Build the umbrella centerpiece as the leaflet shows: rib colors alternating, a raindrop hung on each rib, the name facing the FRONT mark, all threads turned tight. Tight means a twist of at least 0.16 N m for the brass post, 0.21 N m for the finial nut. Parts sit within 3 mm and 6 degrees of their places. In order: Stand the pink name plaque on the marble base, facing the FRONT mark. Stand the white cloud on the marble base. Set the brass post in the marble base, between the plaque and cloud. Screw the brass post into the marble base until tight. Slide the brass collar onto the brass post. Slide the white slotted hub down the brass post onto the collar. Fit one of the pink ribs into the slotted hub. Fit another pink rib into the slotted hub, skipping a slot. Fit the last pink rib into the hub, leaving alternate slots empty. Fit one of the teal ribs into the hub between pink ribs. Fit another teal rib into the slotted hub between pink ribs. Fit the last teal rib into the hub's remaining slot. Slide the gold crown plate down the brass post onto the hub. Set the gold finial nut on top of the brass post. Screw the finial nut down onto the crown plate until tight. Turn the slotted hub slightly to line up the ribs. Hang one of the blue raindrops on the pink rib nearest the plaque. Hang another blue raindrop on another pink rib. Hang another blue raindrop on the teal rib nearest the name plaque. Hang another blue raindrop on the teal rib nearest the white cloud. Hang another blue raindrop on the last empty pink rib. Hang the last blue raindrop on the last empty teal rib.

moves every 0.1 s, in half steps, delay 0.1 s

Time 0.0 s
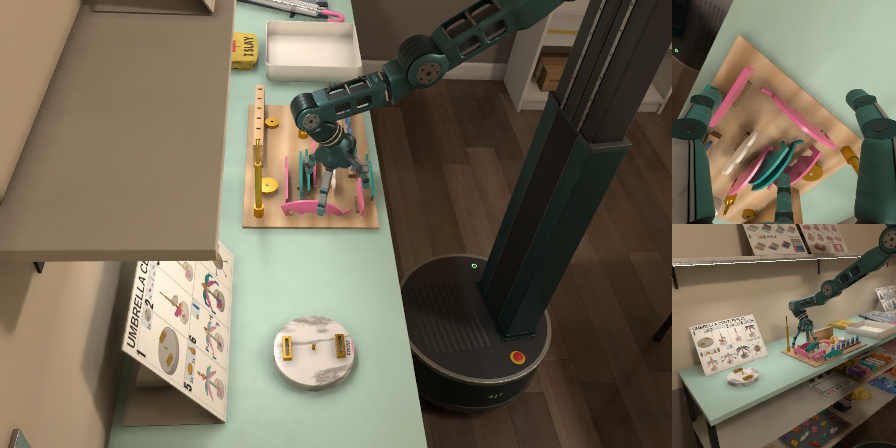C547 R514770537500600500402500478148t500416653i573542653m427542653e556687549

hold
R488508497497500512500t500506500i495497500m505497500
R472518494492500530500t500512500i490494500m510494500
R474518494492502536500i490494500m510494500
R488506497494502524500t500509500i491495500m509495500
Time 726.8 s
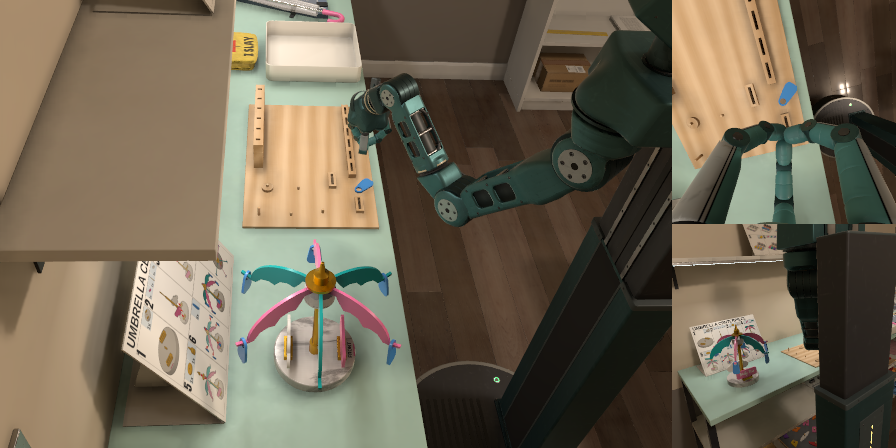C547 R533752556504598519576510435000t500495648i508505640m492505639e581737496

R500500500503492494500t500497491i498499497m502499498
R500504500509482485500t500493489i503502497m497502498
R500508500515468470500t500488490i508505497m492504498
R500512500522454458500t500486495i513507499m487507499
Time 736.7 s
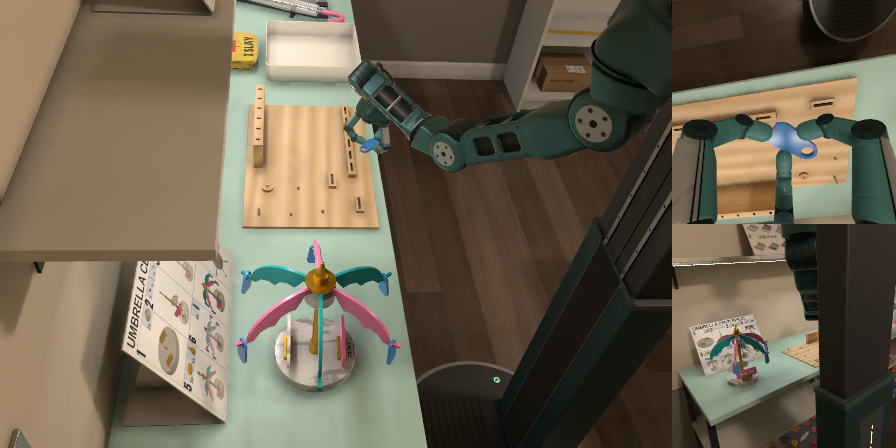C547 R538758566499600500441500419031t500477635i521512636m479512637e573705504

R500458500e502458500
R500462498e502458500
R500468498e502458498
R500482500e502472498
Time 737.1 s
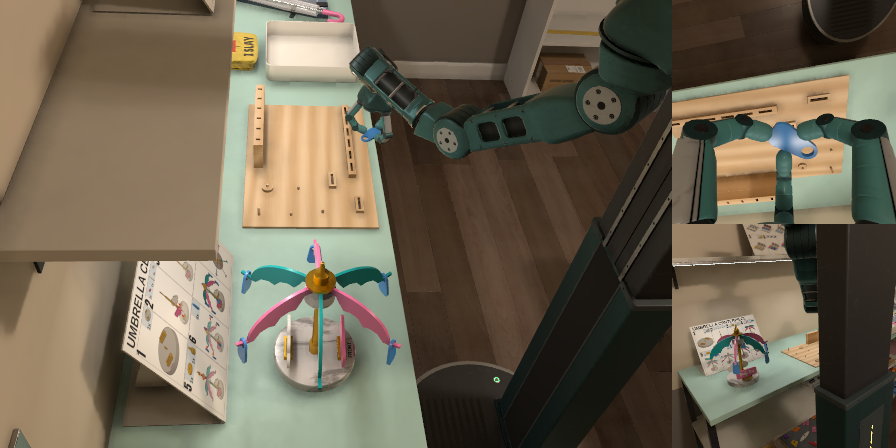C547 R538750566499600500441500419031t500477635i521512636m479512637e573696504

R500494500e502488500
hold
hold
R500498498507502507500
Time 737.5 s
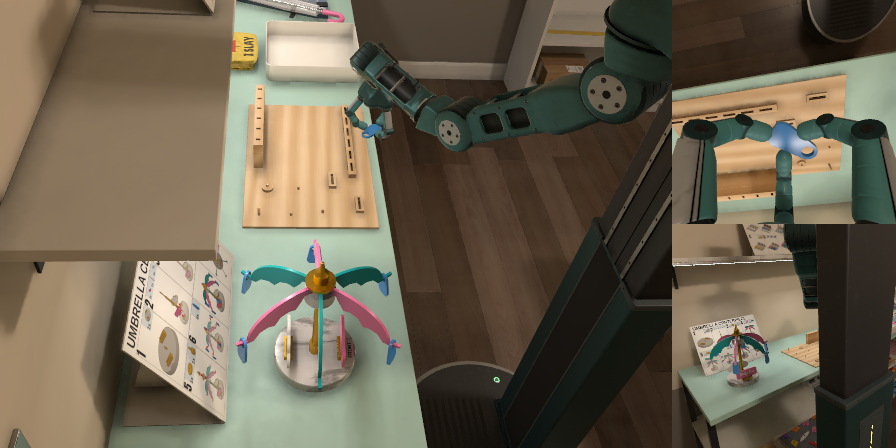C547 R538748566499600500441500419031t500477635i521512636m479512637e574692504

R497496492512508519500
R494494478519520536500
R489490469525532552500
R484488455522544564500
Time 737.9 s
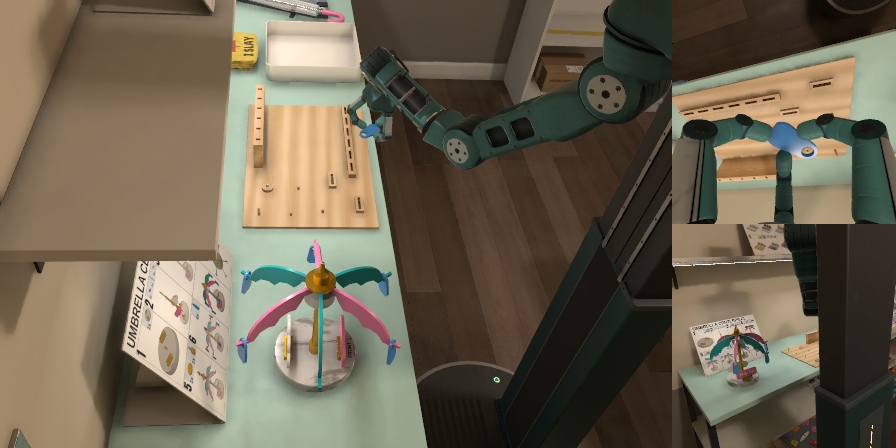C547 R537747564482598511434497425031t500477635i521512636m479512637e578699498

R477484448514552569500
R475484442507556572500
R472484440498558570500
R472482436490560569500
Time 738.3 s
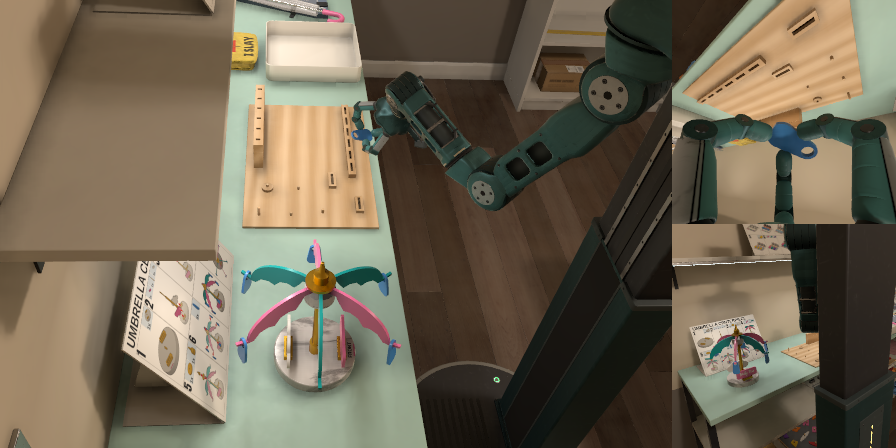C547 R531743554447578534419467451031t500477635i521512636m479512637e591712483

R472480434484562568500
R474480432478562566500
R474478430474562563500
R475478430467562559500
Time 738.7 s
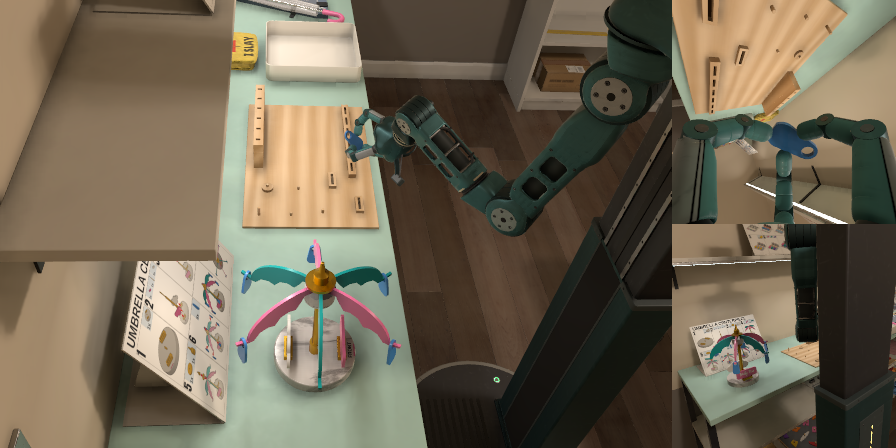C547 R525739541435554553432427491031t500477635i521512636m479512637e599717472

R477476430463562558500
R479476430459564554500
R481476429454564550500
R484474431450564545500
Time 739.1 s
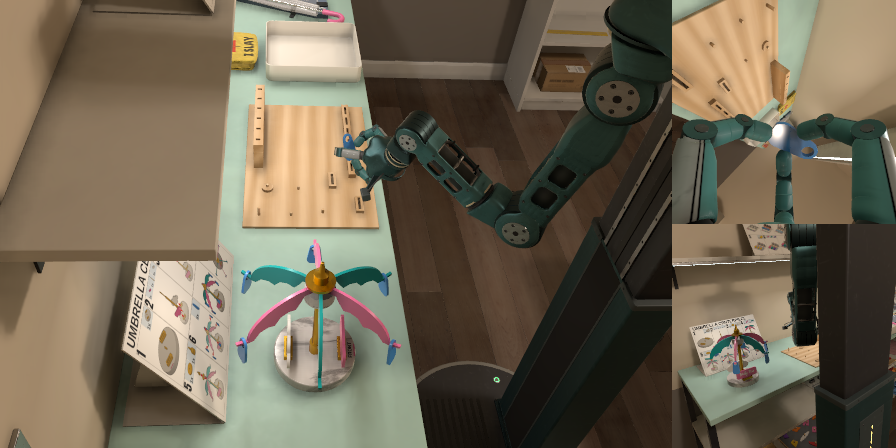C547 R521734526443546568471411536031t500477635i521512636m479512637e602718465

R486474431446562541500
R486472435443564537500
R490474437443564533500
R492472438440564528500
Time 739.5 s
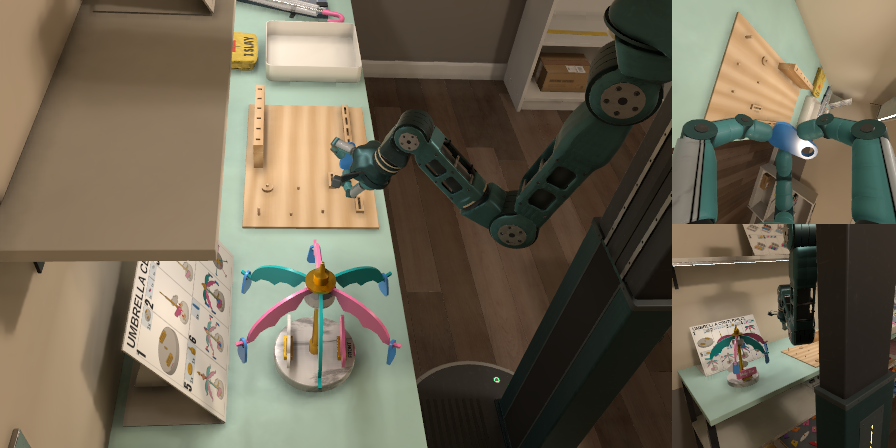C547 R519729512460559570519430569031t500477635i521512636m479512637e599717464

R494474438436564524500
R497474442435564518500
R499474444435564512500
R501474446432564506500
